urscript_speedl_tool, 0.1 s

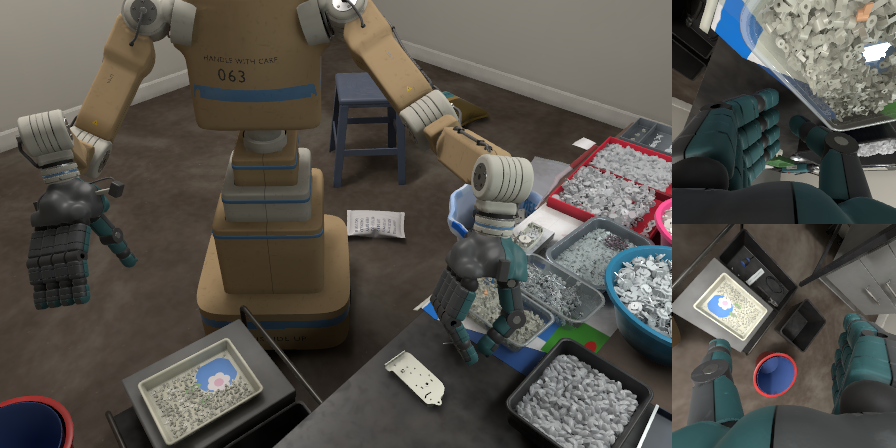R -450 694 707, 22 88 -42, -25 -37 -90, 156, tips 0 -96 181, 43 93 184, 14 93 184, -14 93 184, -43 93 184. L 227 693 552, -11 88 -47, 99 12 -1, 13, tips 0 21 181, 43 -18 183, 14 -18 183, -14 -18 183, -43 -18 183. Camera 1457, 0 63 78, 100 0 0

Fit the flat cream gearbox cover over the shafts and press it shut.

speedl(in_tool([0.000, 0.000, 0.000, 0.00, 0.00, 0.00]), a=5) # right
rq_move(0) # right
set_thumb([0.000, 0.000, 0.000]) # right
set_index([0.000, 0.000, 0.000]) # right
set_middle([0.000, 0.000, 0.000]) # right
set_ring([0.000, 0.000, 0.000]) # right
set_little([0.000, 0.000, 0.000]) # right
speedl(in_tool([-0.011, -0.001, 0.005, 0.00, 0.00, 0.00]), a=5) # left
rq_move(234) # left
set_thumb([0.000, 0.000, 0.000]) # left
set_index([0.000, 0.000, 0.000]) # left
set_middle([0.000, 0.000, 0.000]) # left
set_ring([0.000, 0.000, 0.000]) # left
set_little([0.000, 0.000, 0.000]) # left
